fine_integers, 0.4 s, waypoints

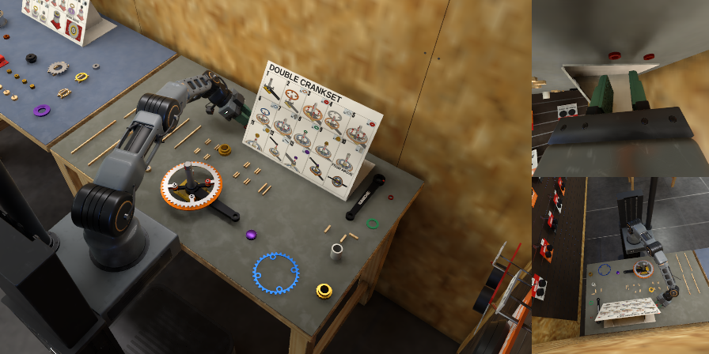R 712 64 47, 32 -61 -72, 89 46 0, 28. Base. Camera -281 -723 1273, 51 36 -78, 58 -82 0
71248,6364,4733,12650,20884,-5017,2759,0,0,0

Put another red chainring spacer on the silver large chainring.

71337,6042,1891,12678,20860,-4966,2759,8,1,-1
